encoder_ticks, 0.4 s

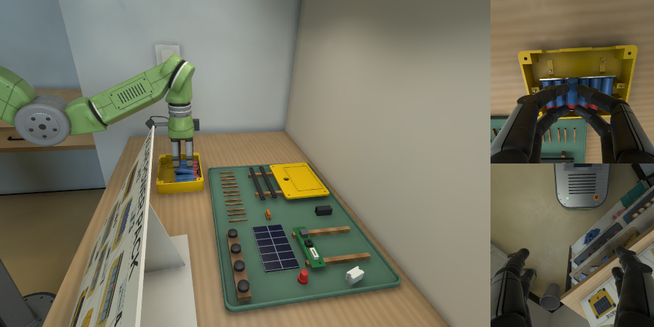R joints -20 -45 93 71 106 164 36, 378 -91 962, 0 0 -100, 0 100 0, 126, tips 18 -74 147, 18 74 147, -18 74 147, -18 -74 147. L joints 55 -1 32 82 119 150 14, 315 536 852, 0 0 -100, -66 75 0, 9, tips 18 13 145, 18 -12 145, -18 -12 144, -18 11 145. Torso joints 722. Base. Camera 815 51 1237, -45 75 -49, 84 54 5
1824,1533,3102,2852,3254,3911,2453,126,18,-74,147,18,74,147,-18,74,147,-18,-74,147,2677,2041,2409,2986,3396,3751,2210,9,18,13,145,18,-12,145,-18,-12,144,-18,11,145,722,0,0,2048

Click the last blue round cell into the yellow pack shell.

1824,1533,3101,2852,3254,3911,2453,126,18,-74,147,18,74,147,-18,74,147,-18,-74,147,2679,2041,2407,2987,3399,3748,2211,16,19,16,147,18,-16,147,-18,-16,146,-18,16,147,722,0,0,2048
